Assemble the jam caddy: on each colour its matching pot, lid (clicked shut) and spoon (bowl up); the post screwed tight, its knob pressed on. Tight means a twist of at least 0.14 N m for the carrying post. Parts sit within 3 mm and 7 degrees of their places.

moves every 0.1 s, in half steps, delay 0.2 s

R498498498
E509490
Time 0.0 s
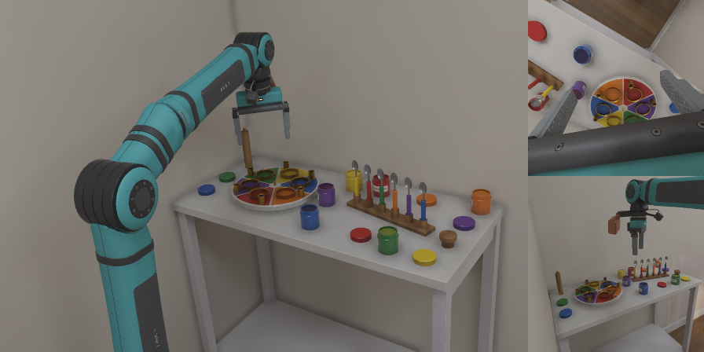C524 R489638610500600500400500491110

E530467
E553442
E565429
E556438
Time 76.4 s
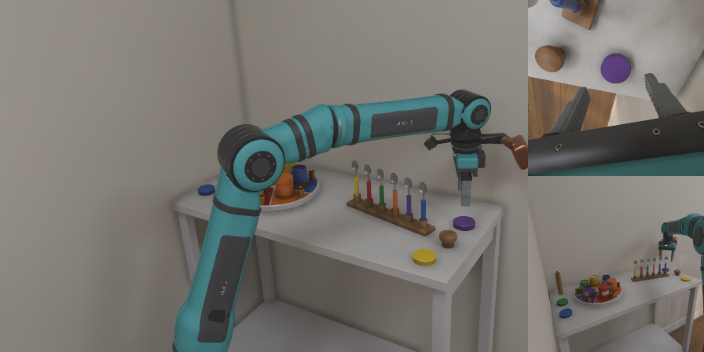C524 R612685595500600500518500598073

R500520498
hold
hold
hold
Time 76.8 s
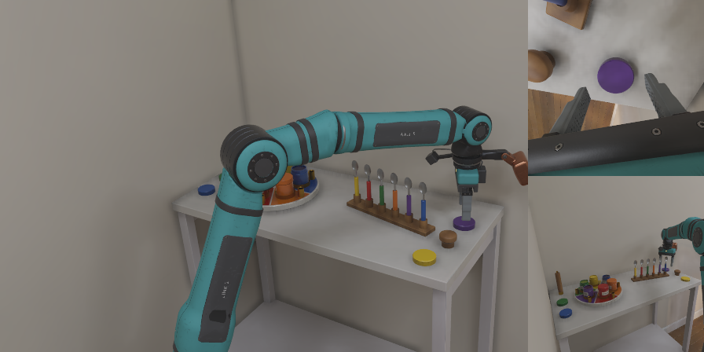C524 R613694595500600500519500598073

R498506498
R498520498
R498534498
R498542498
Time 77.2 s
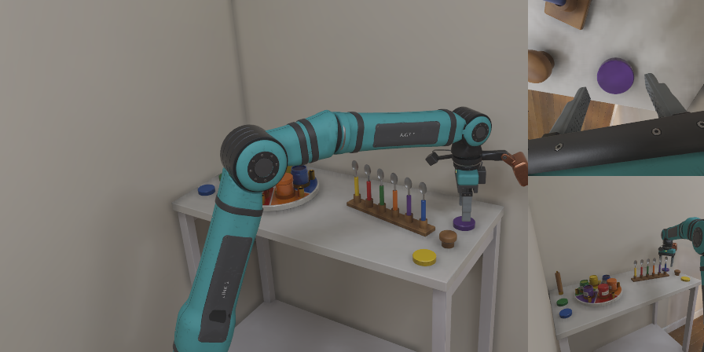C524 R613694595500600500519500598073

R498536498
R497524496
R497510496
hold
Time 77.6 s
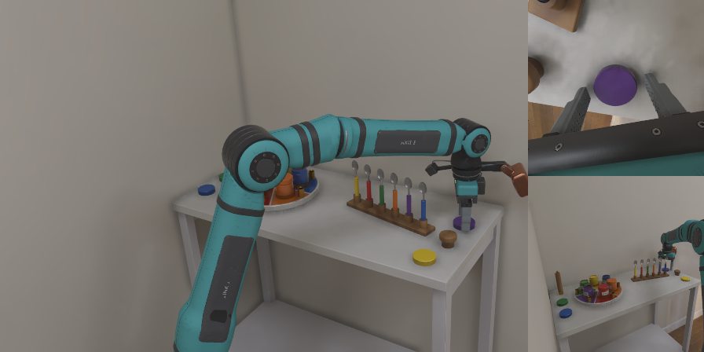C524 R613702595500600500519500598073

hold
R500496498500500500469
hold
hold
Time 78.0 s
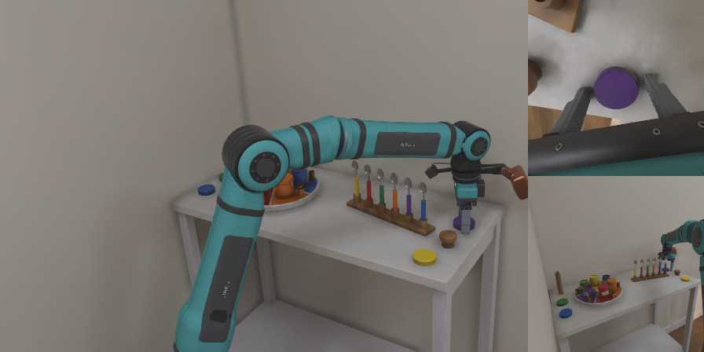C524 R613703594500600500519500598072

R498498498
hold
hold
R498484498
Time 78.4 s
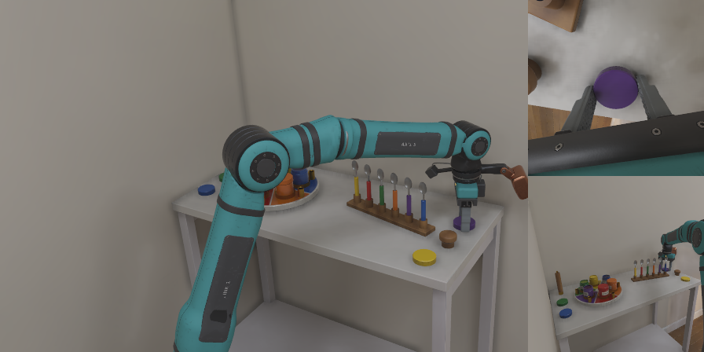C524 R613703594500600500519500598053

R498464498
R496432499500502498500
R494404501500506498500
R489384504500510498500
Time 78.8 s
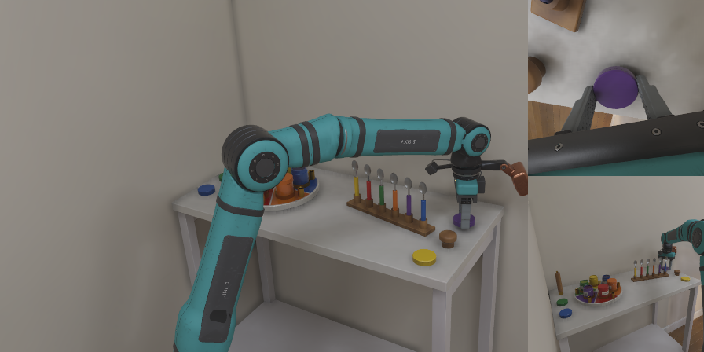C524 R613697595500600500520500598053

R481378508500512498500
R469378515500516498500
R456384522500520498500
R438398530499524498500
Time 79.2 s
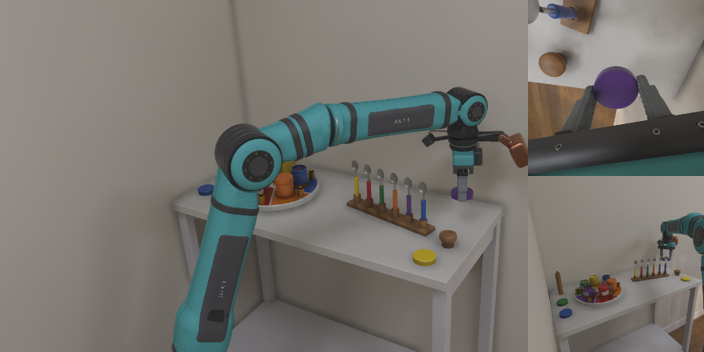C524 R610676596502600499527500596053

R422416538499524498500
R407442547499524496500
R397468554498524496500
R392490557499524498500
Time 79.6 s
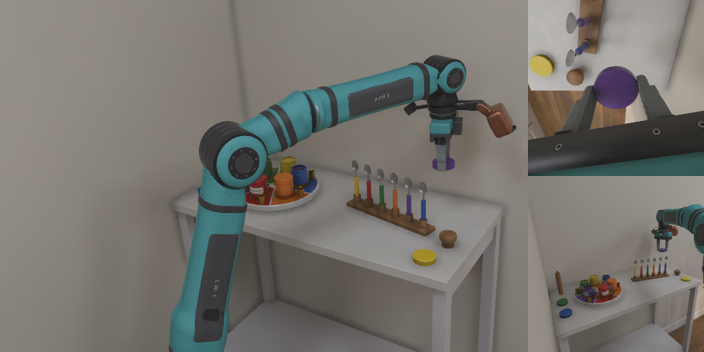C524 R599661602503600499540500592053

R388500557499522498500
R390506557499522498500
R390506558499524498500
R390506559499524498500
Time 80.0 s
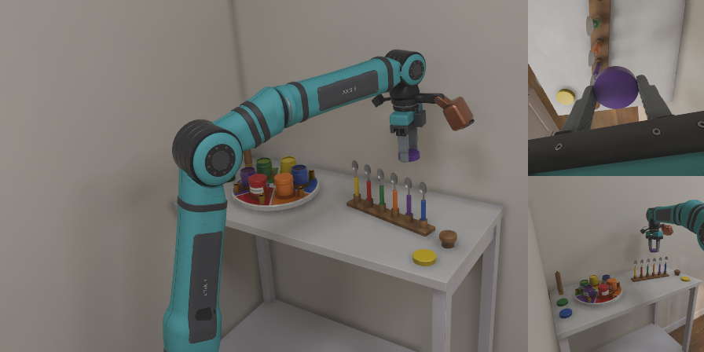C524 R576660615505600496555500583053

R389506558499524498500
R387506556499524498500
R388506556499524498500
R389506557499522499500
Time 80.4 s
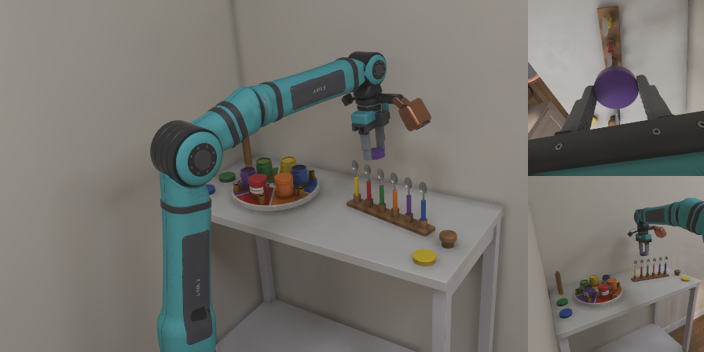C524 R558661625506600495567500575053

R388506558499522499500
R389506558497524500500
R389506558497524500500
R389506557497524500500
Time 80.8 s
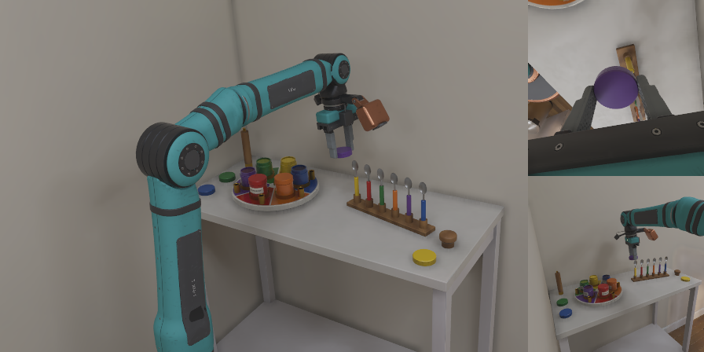C524 R538663636507599492577499564053

R387506557498522499500
R387506557498522499500
R389508559498524499500
R389508559497524501500
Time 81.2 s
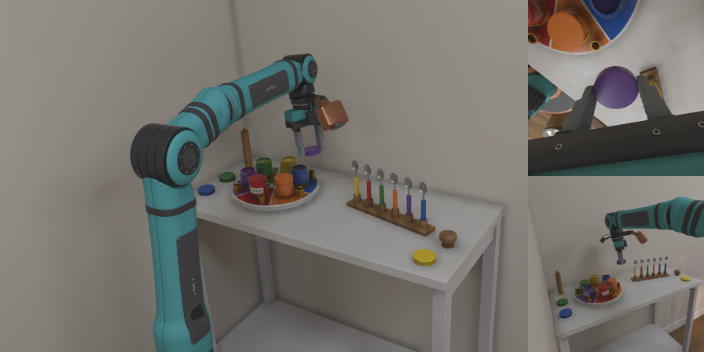C524 R514664648507599489587499549053

R388508560497524501500
R387508558497522501500
R389512558499522502500
R391522558499518502500
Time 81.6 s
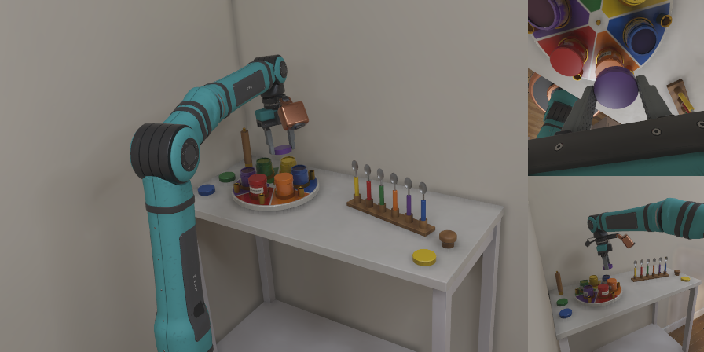C524 R494666659506599486594499535053

R396534554499514502500
R414548545499510502500
R437556533499506502500
R464550518
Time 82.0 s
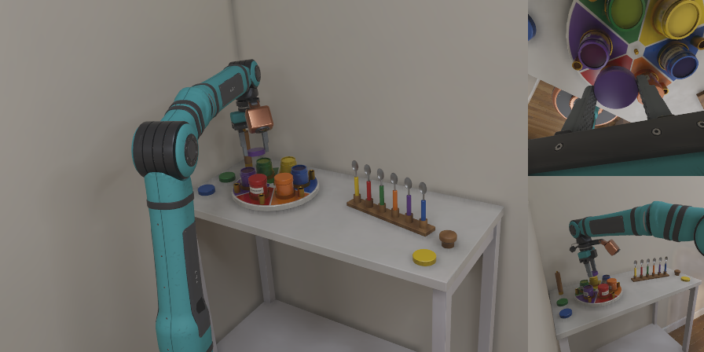C524 R477671668505599484597499526053

R484538506
R496518501
hold
hold
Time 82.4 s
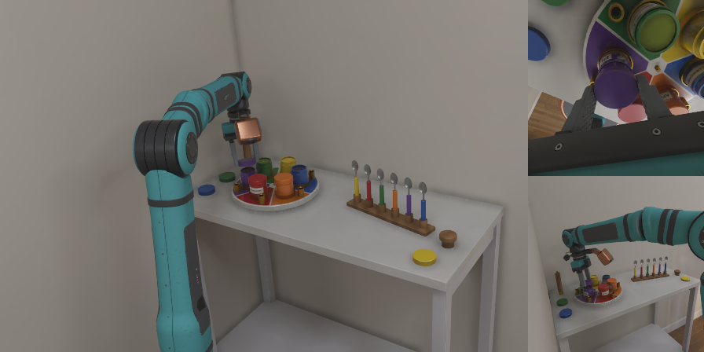C524 R471680672504599484597500524053

hold
R499510498
R499520498
R500518492
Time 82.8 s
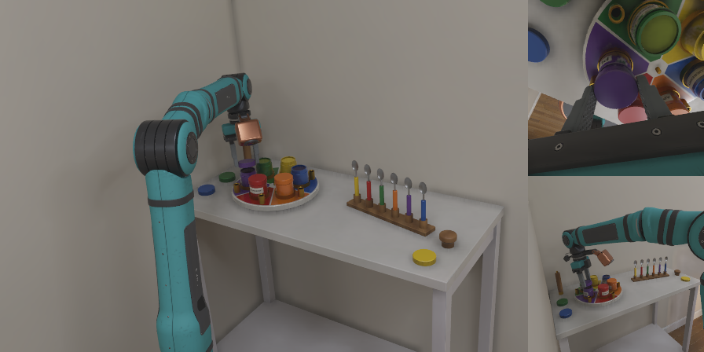C524 R471681672504599484597500524053

R501508486502500500500
R501502486514500503500
R500504492523500506500
R499504498525500506500
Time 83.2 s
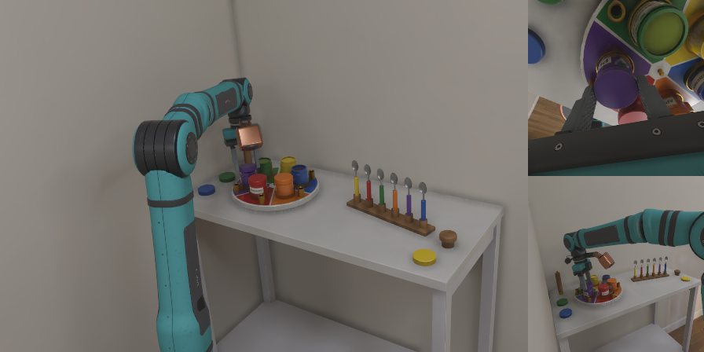C524 R471684670503599486597500524053

R498506500519500505500
R500512502
R500518502
R500520500
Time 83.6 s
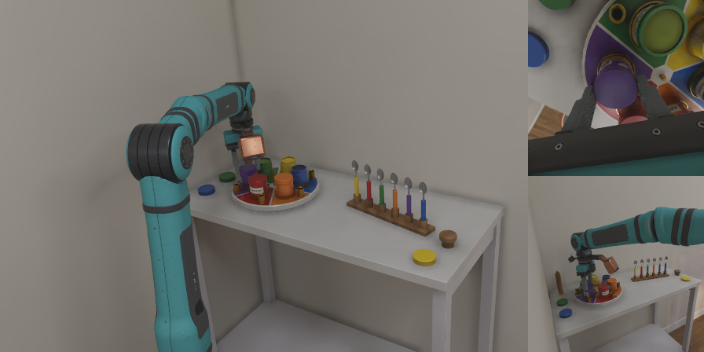C524 R471686671500600500597500524053

R498524500
R498526500
hold
hold
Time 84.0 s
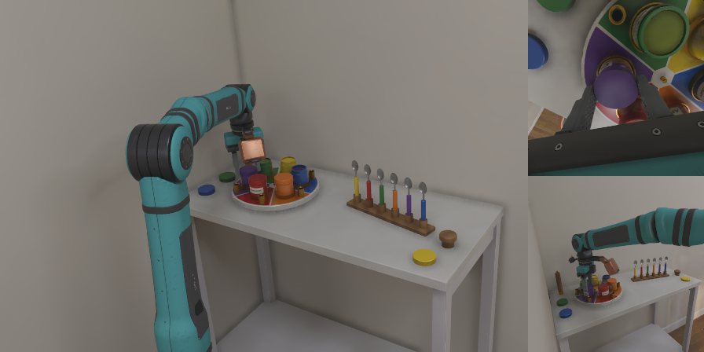C524 R471686671500600500597500524053

R500512500
R500502500500500500514
R500500500
hold
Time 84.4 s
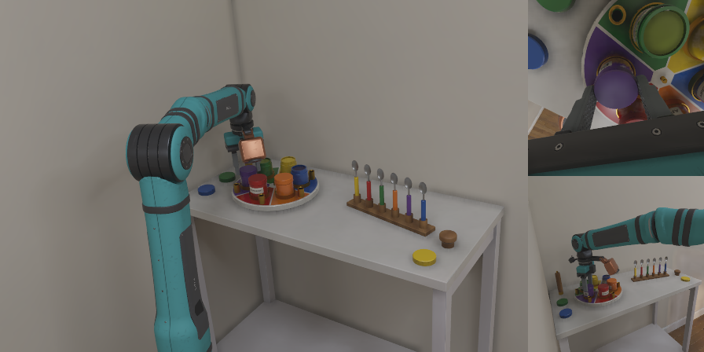C524 R471686671500600500597500524057

hold
R499492496
R499480498
R496468499
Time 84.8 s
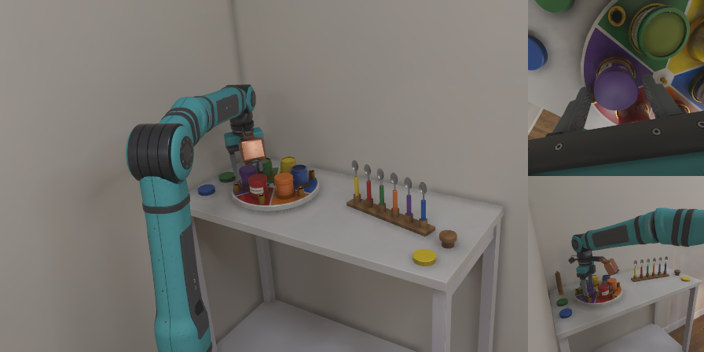C524 R471687671500600500597500524067

R489456510502502500500
R477458525506502501500
R458476556514504503500
R440502580519506505500
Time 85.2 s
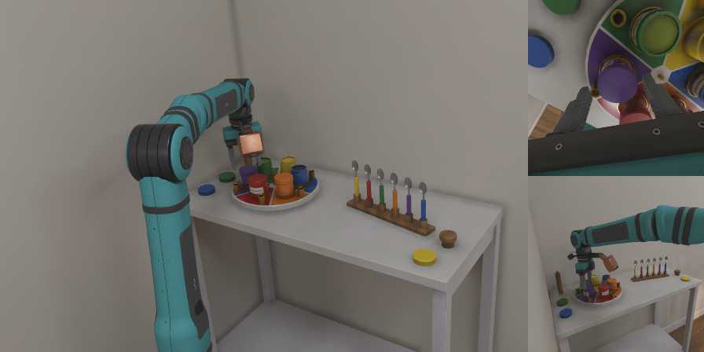C524 R469680673500600501597500523067

R429524594525508506500
R427538597527510506506
R436546581525508505500
R451550564522508504500
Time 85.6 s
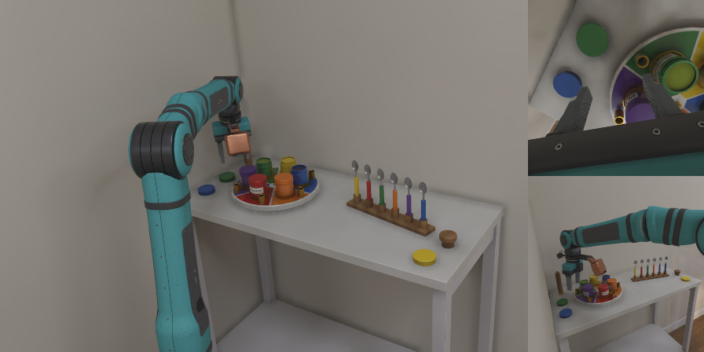C524 R459682687497599513598500519068

R469544539514504502500
R485532518508502501500
R493518503
R498506500
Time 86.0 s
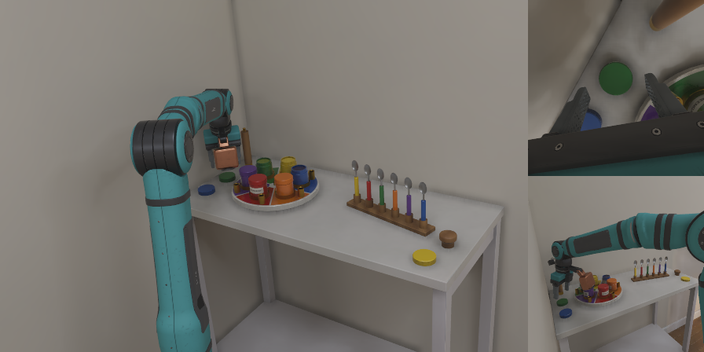C524 R451691698496597525599500515073

hold
hold
hold
R500508498
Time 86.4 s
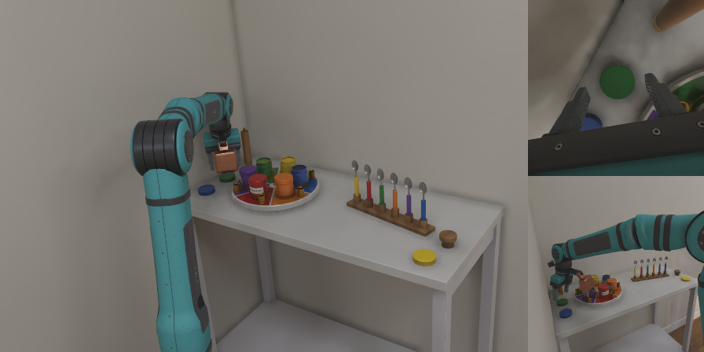C524 R451693699496597525599500515073

R500520498
R498536500
R498542500
R498538500
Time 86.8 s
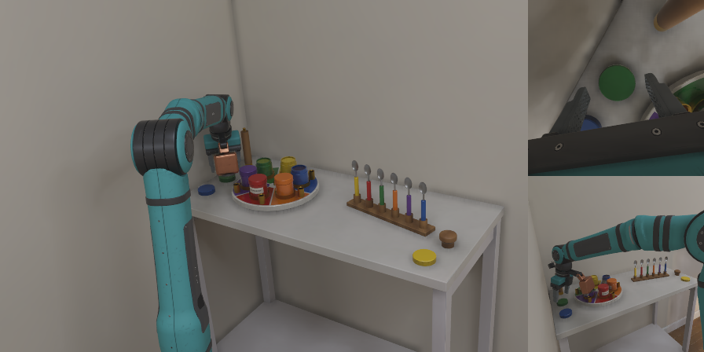C524 R451696699496597525599500515073

R500524498
R500510498
hold
R498498498
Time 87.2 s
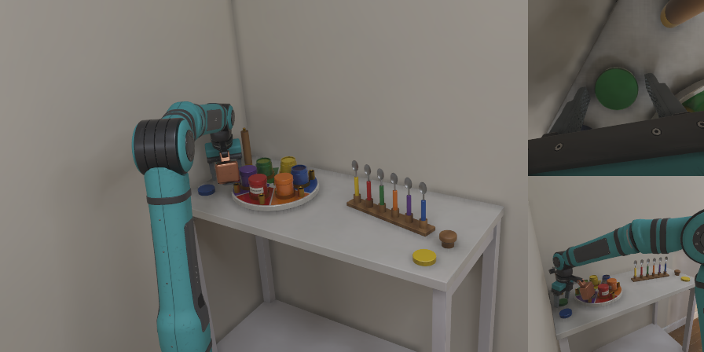C524 R451702699496597525599500515073

R498498498500500500469
hold
hold
hold
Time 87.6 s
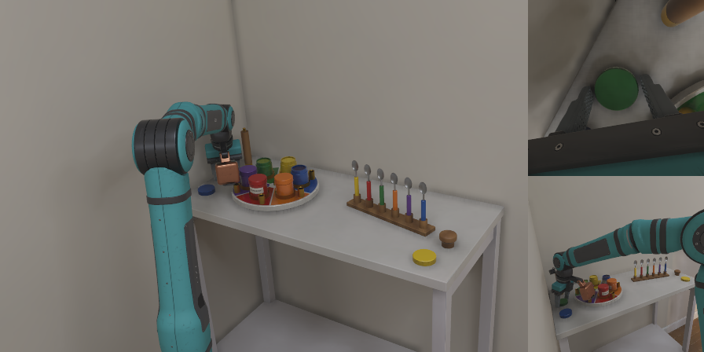C524 R450702699496597525599500515054

hold
hold
R500482498
R503462496
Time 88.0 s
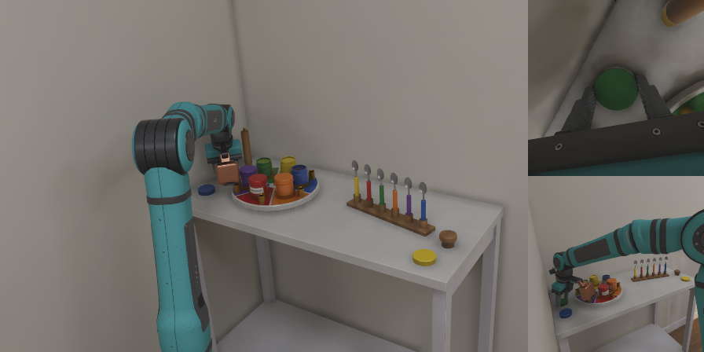C524 R450702699496597525599500515053

R509430493496496499500
R520408489492490499500
R545400483488486498500
R570408474487486496500
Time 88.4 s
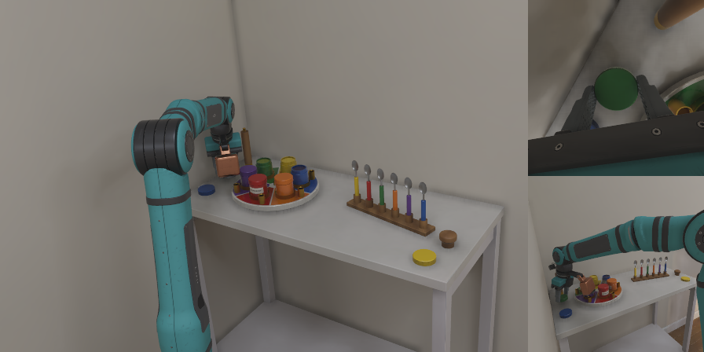C524 R452694698496597524599500517053

R597434467487486495500
R610458462487486495500
R609480462488486497500
R595494467490490497500
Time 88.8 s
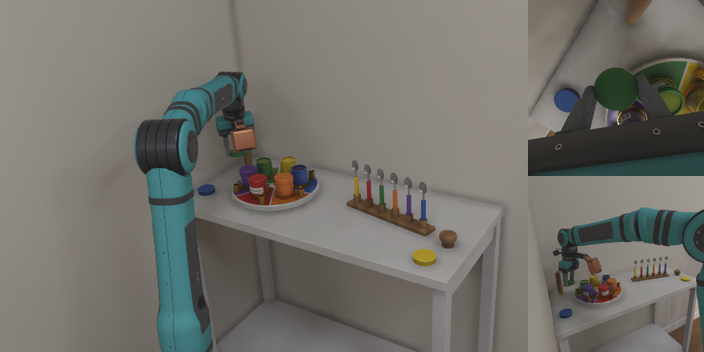C524 R465679694496599515596500526053

R564506476492494498500
R534516486
R513514494499500497500
hold
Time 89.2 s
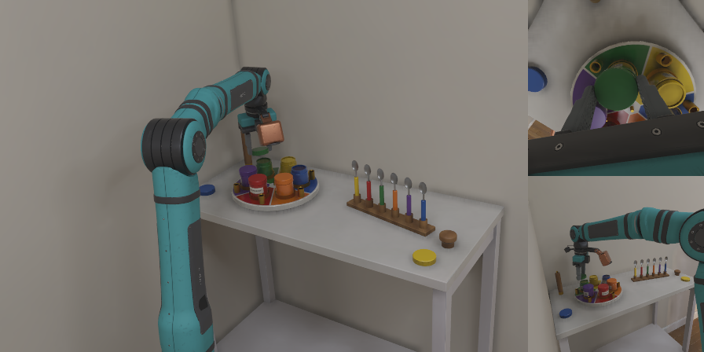C524 R482679688496600509595501532053

R499498497
hold
hold
R499508497
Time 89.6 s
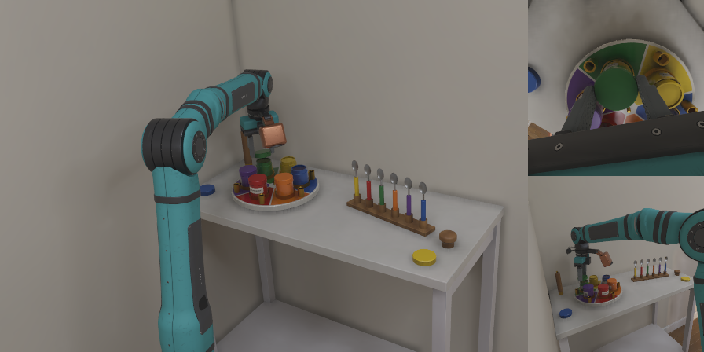C524 R482680688497600509595500532053

R499520497498500499500
R501518492
R502508488500500500500
R503502486513500504500
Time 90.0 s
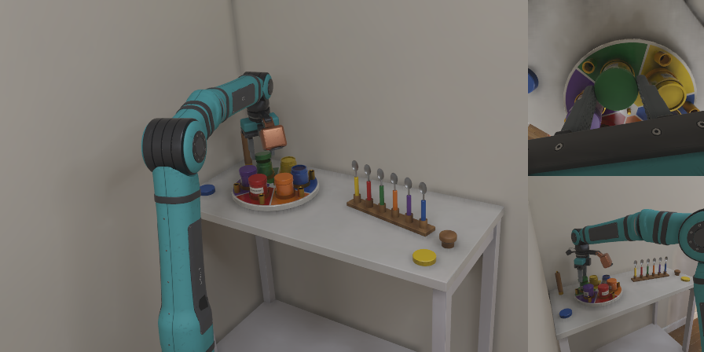C524 R482683688497600508595500532053

R501504492525500508500
R499506496525500506500
R498508499518500504500
R498512499508500503500
